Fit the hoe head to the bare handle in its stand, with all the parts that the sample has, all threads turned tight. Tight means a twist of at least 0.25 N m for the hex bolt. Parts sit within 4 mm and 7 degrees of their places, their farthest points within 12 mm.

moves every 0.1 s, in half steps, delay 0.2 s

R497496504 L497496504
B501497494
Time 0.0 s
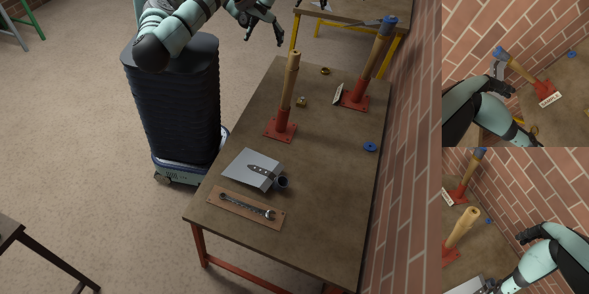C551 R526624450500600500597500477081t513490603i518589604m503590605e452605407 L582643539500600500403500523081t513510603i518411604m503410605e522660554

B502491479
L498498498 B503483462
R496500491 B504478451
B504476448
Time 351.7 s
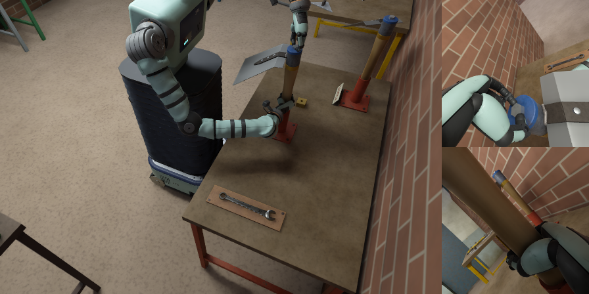C551 R557705483495500600600500505000t513540601i516545602m504535602e463700438 L557647473492600498472500596010t515476591i514444593m505463553e558616569

R506496501 L499498504470438547500t500502500m500501506
L499500504463434544500i500501500m500500505
R506496499 L500502502458436539500e501530547
L500502502457440534500
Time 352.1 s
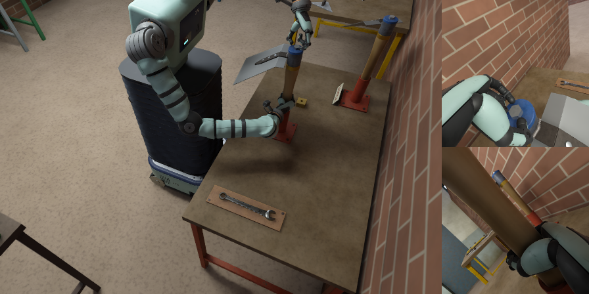C551 R557705483496500600600500504000t513539601i516545602m504534602e463700439 L557646472466588468433501574017t514481591i514439592m505464560e558618579

L500504502460446527500
Rt502525485i500485492 L500502500466456518500
L500500498478476508500
L500498498491492502500
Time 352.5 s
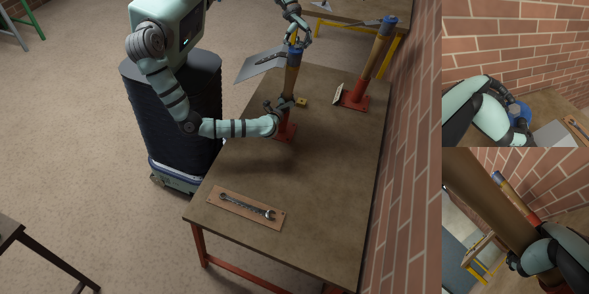C551 R557705483496500600600500504000t513539601i516545602m504534602e463700439 L556646471471565429408500538017t514481591i514440592m505464562e558626584

Ri498489495 L500498500
Ri498491496
Ri499489494
Ri500484491
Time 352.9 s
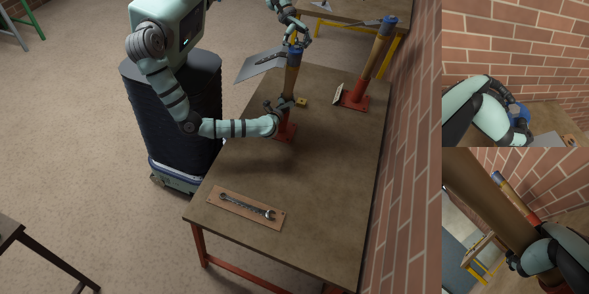C551 R558705483496500600600500504000t513540601i517545602m504534601e463700439 L557646471475559423405500532017t514481591i514440592m505464562e559628584

Ri499487493 L502498500
Rt502524486i497492496 L504498501
Ri499488493
Rt502525485i502482490m500496498
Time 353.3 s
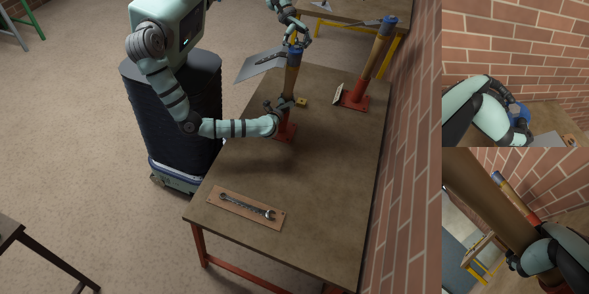C551 R558705483496500600600500504000t513539601i515545602m504534601e463700439 L557646471475559423405500532017t514481591i514440592m505464562e559628584

Ri500485492
Ri498490495m500496497
Ri499488494 Lt499498499i500502499
Ri500486492m500497498 L502500498500504500500t500494499i501506498m500500499
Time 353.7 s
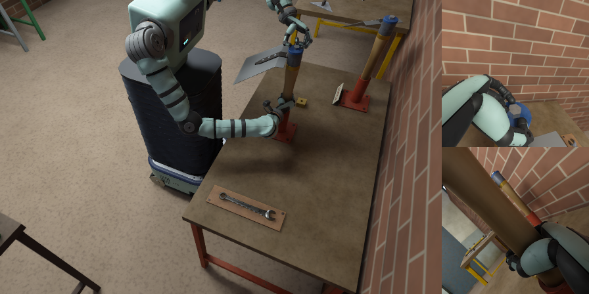C551 R558705483496500600600500504000t513539601i517544601m504534601e463700439 L557646471475559423405500532017t514481591i514440592m505464562e559628584

Ri500485491 L504502499t500498499i501502499m499500500
Ri500485492 L502504500t501494498i501505498m500500499
Ri499487493 L502504500t500501501i500498501m500500501
Lt500502501i499498501
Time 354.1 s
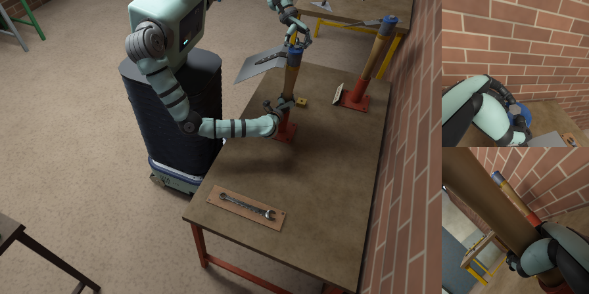C551 R558705483496500600600500504000t513540601i518544601m504534601e463700439 L557647471473559424406500533012t514478590i515444591m505464562e559629585

Ri499488494
Ri497493497
Rt502524486i497496498m500496498 Lm500499501
Ri497494497 L502504502t500496500i500504500
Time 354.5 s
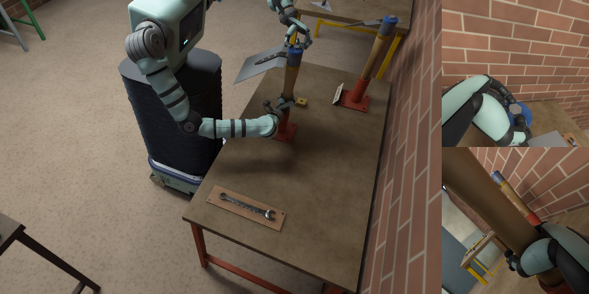C551 R558705483496500600600500504000t513540600i521543601m504534601e464700439 L557647470473559424406501533012t514478590i514443591m505464562e559629585

Ri498489495m500497499 L502506502500498502500
Ri498488494 L502508500t500496500i501505500
Ri497489495 L502508500500500502500t500497500i501505500
Ri496493497m500496498 L502508500500502502500i500499500
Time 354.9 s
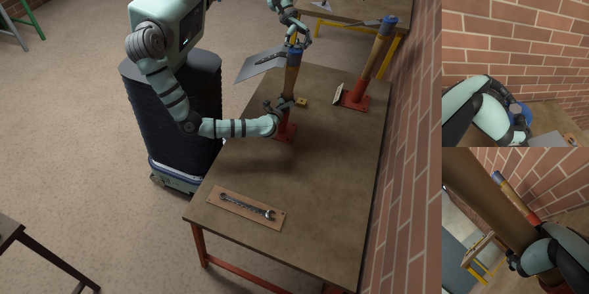C551 R557705483496500600600500504000t513541600i520544602m504534601e464700439 L557647471474559424405501533009t515476590i515445591m505464562e559629585

Rt503523486i497492496 Lm500500501
Ri499486492m500497498 Lt499499499i500505498
Lt500490495i502514494m500500498
Ri499485492m500497499 Lt501482490i504520489
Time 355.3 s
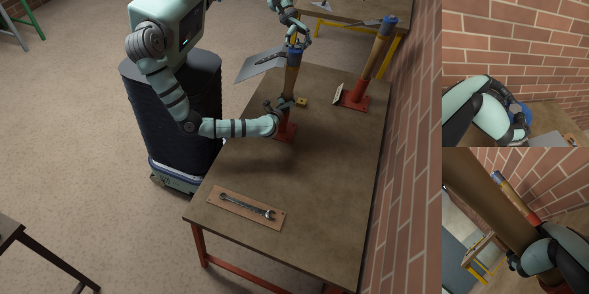C551 R557705483496500600600500504000t513541600i518546602m504534601e464700439 L557647471474559424406501534007t515474590i515445591m505464562e559629585

Rt503524486i501482490m500498500 Lt502480488i504521487m500500497
Rm500499500
Ri499484491 L500506502500504502500t502479487i504521486m501500497
L500506500502514502500
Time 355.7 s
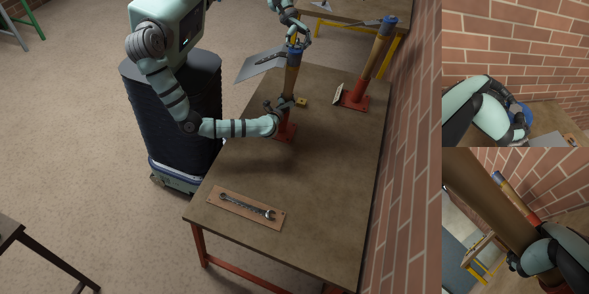C551 R557705483496500600600500504000t514540601i517546602m504533600e464700439 L558647471473559424406501534006t515474590i515447591m505463559e559629585

Ri499486493 L500506500502520502500m501500497
Ri498489494 L498506500500522502500
Ri498488494 L498506500500522502500i504521487m500500498
Ri498487493 L498506500500522502500
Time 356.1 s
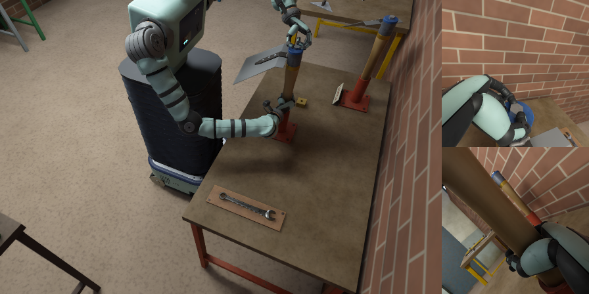C551 R558705483496500600600500504000t514540601i518545602m504533600e463700439 L558647471465560428410501544006t517474591i516448591m506463556e558628587

Rt504527483i495490496m500495497 L498506500500522502500t500479485m500499498
L498506500500522502500
Ri497488494 L498506500502524502500
Ri498486492m500496498 L498506500502524502500
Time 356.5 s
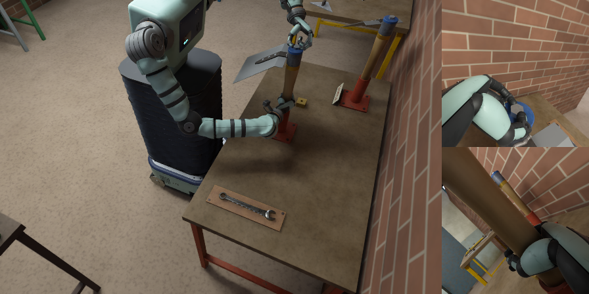C551 R557705483497500600600500503000t514541600i519545602m504533600e463700439 L558647471454559434418501558006t517474591i515448591m506463554e558627587

L496506499502524502500
L496506499502524502500
L496506499502522502500t499478483i504520488
L496506499500516502500
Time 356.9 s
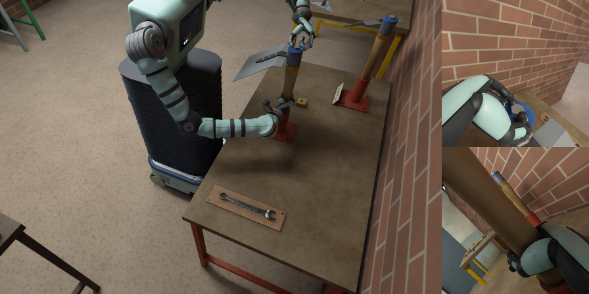C551 R558705483497500600600499503000t513541600i517546602m504532600e463701439 L558647471444560442429501570007t518474592i515448590m506462553e558629586

L494506501500512502500
L494504501502510502500
hold
Lt498477482i504520490
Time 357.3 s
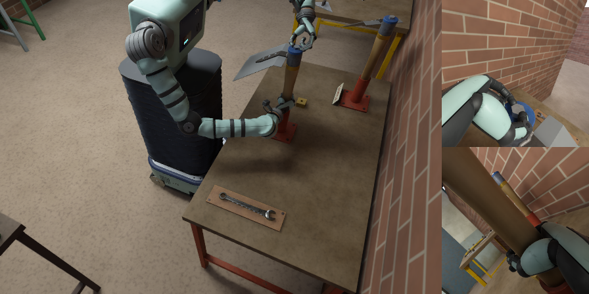C551 R557705483497500600600499503000t513541600i517546602m504532600e463701439 L557647471439559448436502577007t518474592i515448590m506462553e559632585

L494504499502504502500
hold
L496506501
hold
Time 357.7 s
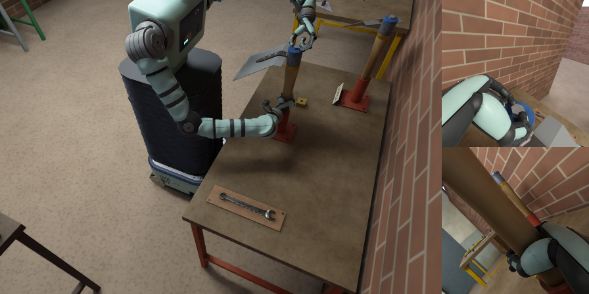C551 R558705483498500600600499502000t513541600i517546602m504532600e463701439 L557647471438559448437501577007t518474592i515448590m506462553e559632584

hold
L494502501502496502500t498487493i502511496
L493500503502484502500t500501500i500501500
L495498503502472502500i500499500
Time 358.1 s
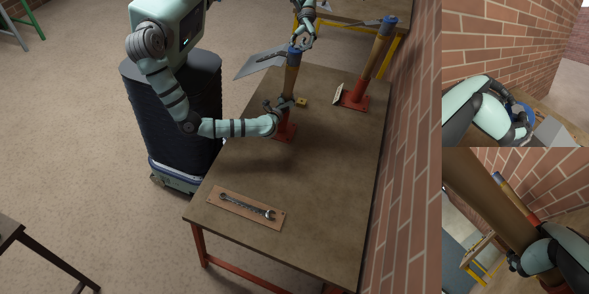C551 R558705483497500600600499503000t513541600i517546602m504532600e463701439 L557647471439559447435501576007t518474592i515448590m506462553e559632585

L495496503502464502500t501502500
L496498501502464502500t501502500i500498500
L496500501500468500500t500503500i500498500
L498500500500482500500t498505499i499495500m500501503
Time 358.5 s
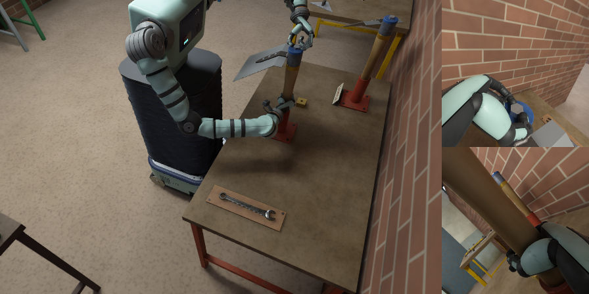C551 R558705483497500600600499503000t513541600i517546602m504532600e463701439 L557647471453559434418500558010t519476592i515446591m506462553e558623588

L500500500500494500500t497503499i499495500m500502505
Lt497501499i499495501m500501508
Li499496501m499500507
Lt499496499i500501501m499499506
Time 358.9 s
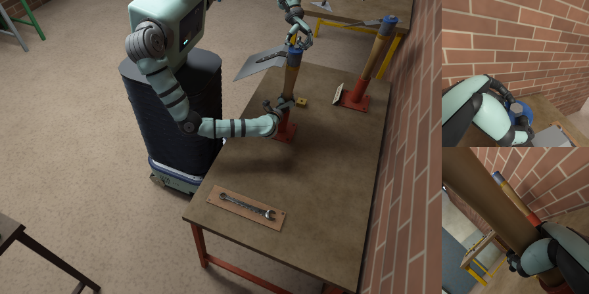C551 R557705483497500600600500503000t513541600i517546602m504532600e463700439 L557647471459559430414500550015t516480591i514441591m506464558e558623588

L500504498500494500500t499494499i500504500m500499502
L500506498500490500500
L500506498t499498500i500505500
Li501504500
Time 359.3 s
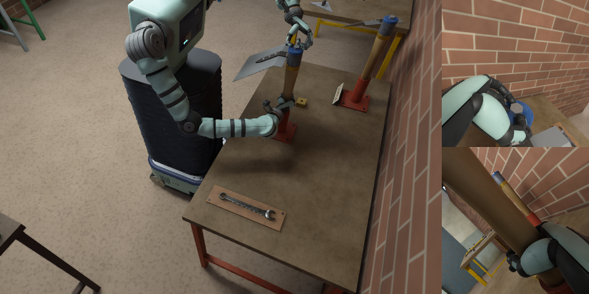C551 R557705483497500600600500503000t513541600i517546602m504532600e463700439 L557647471463559429412501547009t515475590i514443591m505463562e558624587

Li501504500
Lt500499500i500499500
Lt500498500
Lt499497500
Lt499498499i500503499
Lt501490495i502512495m500501498
L502506500500502502500t502482489i504519489m500500497
L500506500500512502500t502480488i504520488
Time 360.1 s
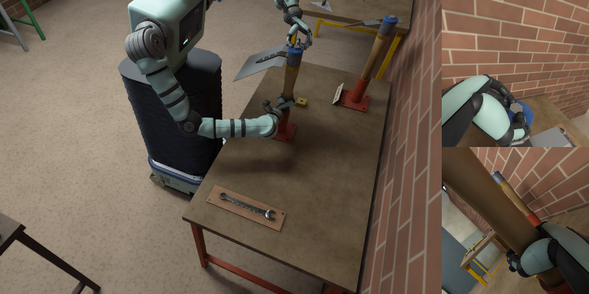C551 R557705483497500600600500503000t513541600i517546602m504532600e463700439 L557647471463559429412501547006t515473590i515445591m505463562e558624587

L500506500502520502500t502479487m500500497
L500506500502522502500
L500506498500524502500m500500497
L500506498500524502500
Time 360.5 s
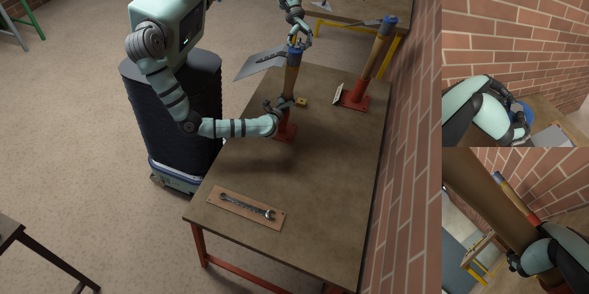C551 R557705483497500600600500503000t513541600i517546602m504532600e463700439 L557647471456560433417501555005t516472591i515446590m505463558e557622588

L498504498500524502500
L498504498500524502500t501479485m500500498
L498504500502526502500
L496504499502526502500
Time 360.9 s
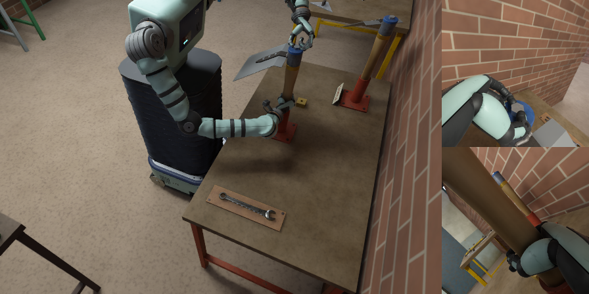C551 R558705483497500600600499503000t513541600i517546602m504532600e463701439 L557647471445559441427501569005t517473591i515447590m505463556e558625586

L496504499500526502500t499478484i504519490m500499498
L496504499500520502500
L494504499500514502500
L494504499500512502500
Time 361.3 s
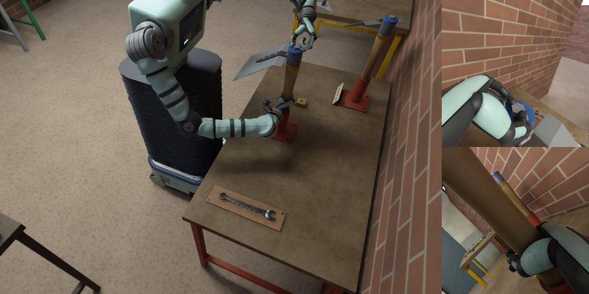C551 R558705483497500600600499503000t513541600i517546602m504532600e463701439 L557647472436559451440501580006t518473592i515447589m505462553e559631584

L494504499502510502500t499478482
hold
hold
L494500501500494502500t499482487i503515494
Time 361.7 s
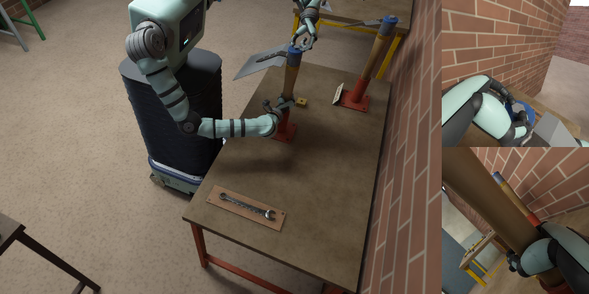C551 R558705483498500600600499502000t513541600i517546602m504532600e463701439 L557647472433559455444501583007t519473592i515447589m505462553e559633582

L494498501500484502500t499493497i501505499e497472516
L494496501502472500500t500501500i500500501
L496496501502460500500t500502500i500499500
L496498501502460500500t501502500i500498499
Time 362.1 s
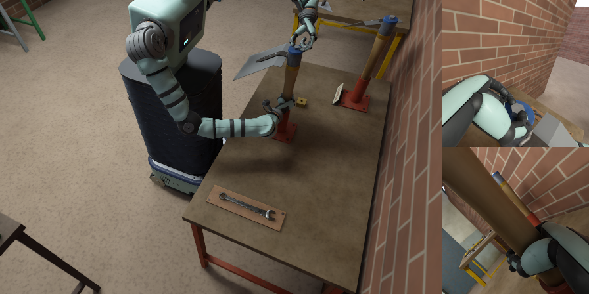C551 R558705483498501600600499502000t513541600i517546602m504532600e463701439 L557647471438559448436501577007t518473592i515446590m505462553e558626586

L496500501500468502500t501503500i500498499
L498500500498480502500t500504500i499497500
L500500500t500503500
hold
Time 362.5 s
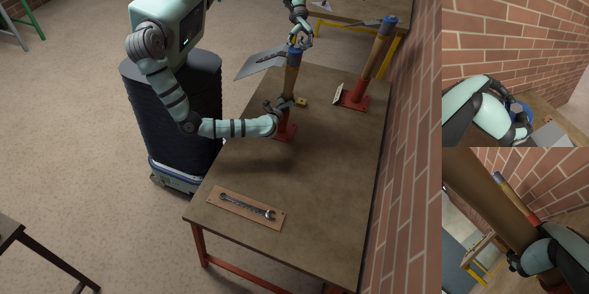C551 R557705483497500600600499503000t513541600i517546602m504532600e463701439 L557647471454559434418500558011t519476592i515444589m505462553e556616587

Li500501500
L500500500502498500500t496495499i500501502m500502510
L500504500502494500500t496493499i500503502
L500506500500490500500t497495498i500503501
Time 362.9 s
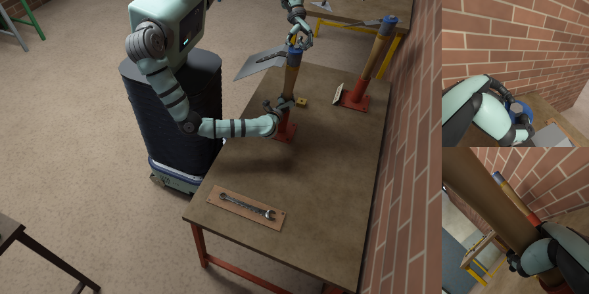C551 R557705483497500600600499503000t513541600i517546602m504532600e463701439 L557647471455559433417500556014t518478592i514443590m505462553e556616587

Lt499498499i500504501
Li500501500m500499501e501500496
Lt499501499i500503499
L500506498t500491495i502511495m500499499
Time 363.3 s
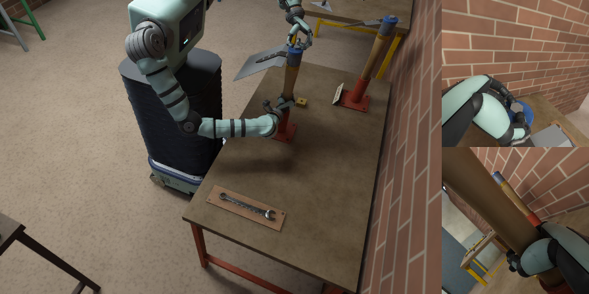C551 R557705483497500600600499503000t513542600i517546602m504532600e463701439 L557647471458559431415501552006t515473591i515445591m505464562e556617587

Lt501483490i503518489m500500497
Lt502481489i504520488
Lt502480488i503521487m500500497
hold
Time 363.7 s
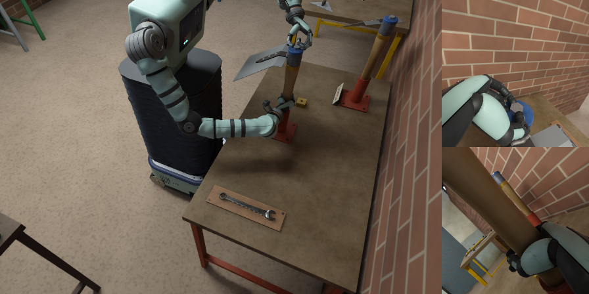C551 R557705483497500600600499503000t513541600i517546602m504532600e463701439 L557647471459559431415501552005t515473590i516446591m505463560e556616587

L500506500500502502500m500500497
L500506500500510502500i503521487
L498506498502520502500
L498506498502522502500t502480487m501500498
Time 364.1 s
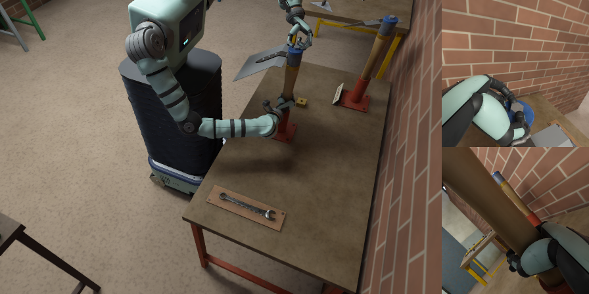C551 R557705483497500600600499503000t513541600i517546602m504532600e463701439 L557647471456559432417501555005t516472590i516446591m505463556e556615587

L500506498500522500500
L500506498500524500500
L498506498500526502500i504520488m500499498
L498504500500526502500
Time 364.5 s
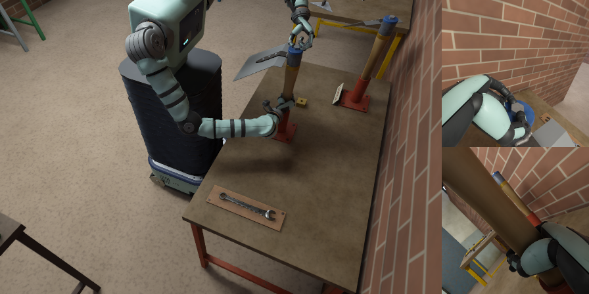C551 R557705483497500600600499503000t513541600i517546602m504532600e463701439 L557647471445559441427500568005t517473591i515447590m506463554e557616586

L496504499500526502500
L496506499502526502500
L494504499502524502500t500478484
L494504499500520502500
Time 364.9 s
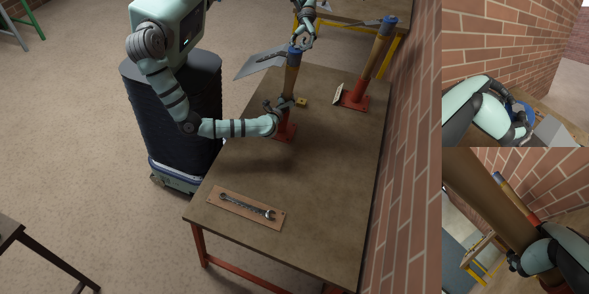C551 R558705483497500600600499503000t513541600i517546602m504532600e463701439 L557647472437559450438501579006t518473592i515447590m506462553e558624585

L494504499500516502500i504519490
L494504499500512500500
hold
L494504501502506502500
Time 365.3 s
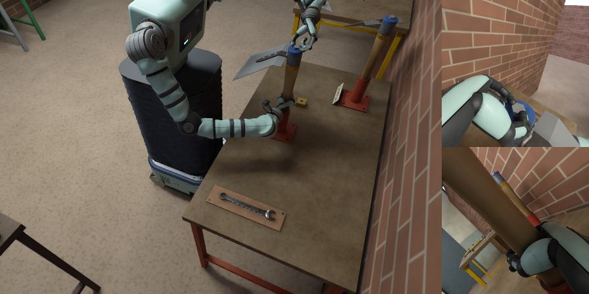C551 R557705483498501600600499502000t513541600i517546602m504532600e463701439 L557647472431559458449501586007t519474592i515447589m506462552e559630582

hold
hold
R505496495t503520489i499489495m500498499 L494498501502496502500t499482488i503515494
R503496493t501507497i500496499m500499500 L494494501502488502500t499493497i501506499
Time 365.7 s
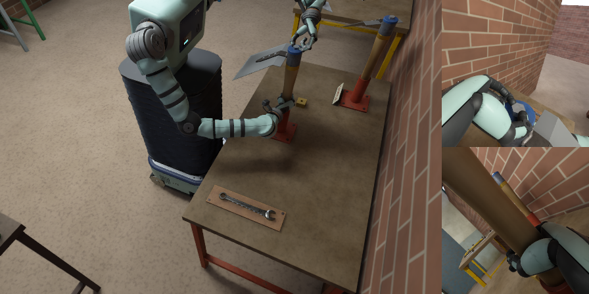C551 R557705483498501600600499502000t513541600i517546602m504532600e462701439 L557647472431559459449501586007t519474592i515447589m506462552e559631581

R502496492t500499500i500501500m500501500 L494492501502484500500t500501500i500501500
R500496492t500499500m500502500 L495488503500486500500t501502500i500499499
R500496492t500499500i500501500m500503501 L500474508500492500500t501502500i500499499e496478511
R498496491t499499500i500502500m500503501 L509464516t500503500i500498499e496482511
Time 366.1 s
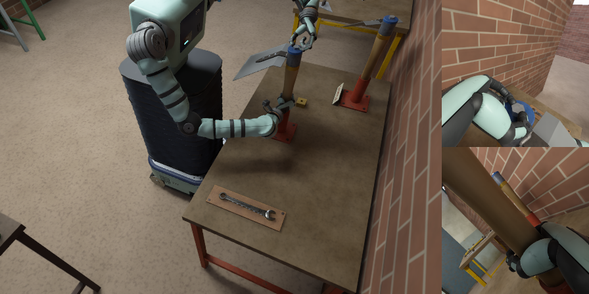C551 R557705483497500600600500503000t514538601i518548603m504533599e463701438 L557646472435559452440500580008t519474592i515445590m506462552e559626584

Rt499494501i500507501m500510502 L520462534t499507499i499495500m500500502e493490525
R497498493t498483503i500517502m500524505 L532466555t496512499i498488501m500501505e490498541
R495498495t498473503i500521502m500533504 L536478568t495514501i498484507m500502506e489508547
R495498495t499467501i500522501m500528503 L534486576t496516506i499481513m500501506e486512550
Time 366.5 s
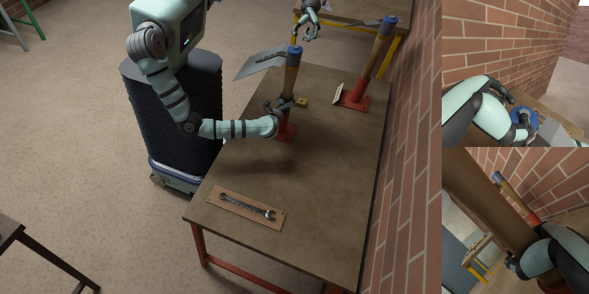C551 R557705481495500600600500505005t514532602i518555604m504543602e463700438 L562639480436559451439500579018t518481592i514440590m506463555e557622591

R497496485t500476500i500519500m499520501 L534490578t498515511i500481513m500500505e481508553
R498496471t500482500i500515500m499518501 L532490576t500518510i500486507e483512546
R499496453t500486500i500510500m499519501 L528492567t500514506e487518534
R500496437t500490499i500507499m500515500 L526494556t499508501i500496499e491524525
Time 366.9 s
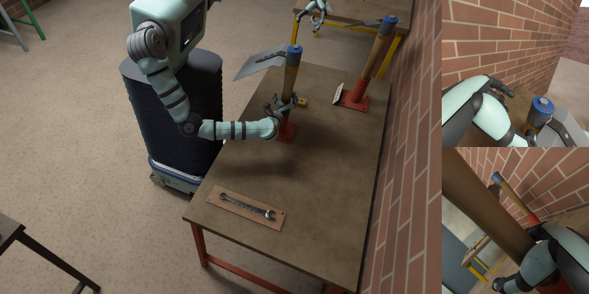C551 R557705478495500600600500505066t513500604i518582606m504575605e463699436 L570637497436559451439500579050t514501602i513415604m506464561e553624603

R500496427i500504499 L519494540t499504499m500500501e492520519
R498498424 L509496526e496512509
R493496423 L504496513500500500500
R486496424t500499500
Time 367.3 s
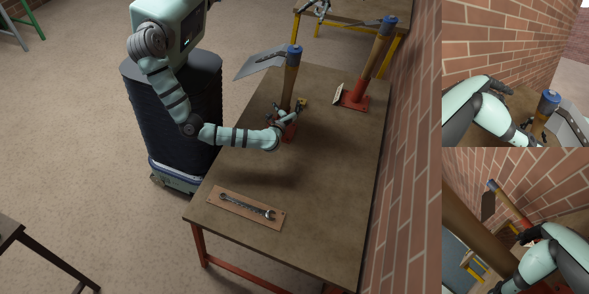C551 R557705464495500600600500505081t513491603i518588604m503589606e465697432 L574637506436559451439500579060t513510603i512411604m506464562e551627607

R484496426e514482489 L496496499
R482498427e519484496
R483498440e518482491
R487498451e518482489
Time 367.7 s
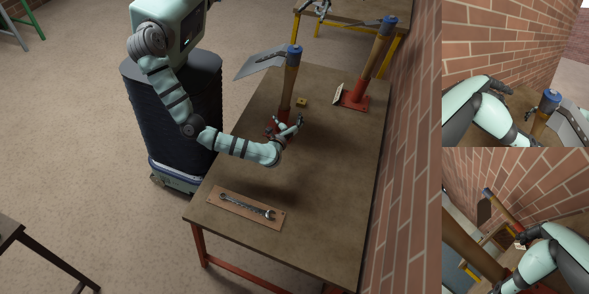C551 R555705445495500600600500505081t512489603i518589604m504590605e467692427 L575636507436559451439500579061t513511603i513411603m506464562e550628608

R491496464e518484493
R492496476e517486497
R494496489e513490498
Re508494500
